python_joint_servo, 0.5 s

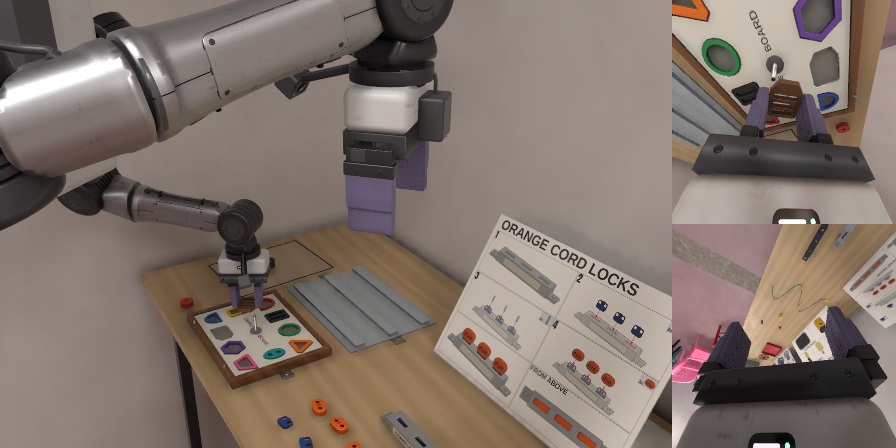R joints 99 23 -82 77 -84 103 -125, 599 -109 558, 0 0 -100, 0 100 0, 94. L joints -42 17 19 122 25 -84 102, 143 399 82, 0 -1 -100, -95 -32 0, 36. Torso joints 521. Base. Camera 757 -636 778, -34 85 -41, 93 36 -2
right.servo_j([1.723, 0.400, -1.437, 1.343, -1.475, 1.789, -2.178])
right.gripper.move(0.094)
left.servo_j([-0.731, 0.295, 0.327, 2.131, 0.440, -1.470, 1.785])
left.gripper.move(0.036)
torso.move(0.521)
base.move(0.000, 0.000, 0.000)

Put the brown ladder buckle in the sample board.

right.servo_j([1.723, 0.399, -1.437, 1.342, -1.475, 1.789, -2.179])
left.servo_j([-0.754, 0.004, 0.380, 2.103, 0.261, -1.391, 2.120])
left.gripper.move(0.031)
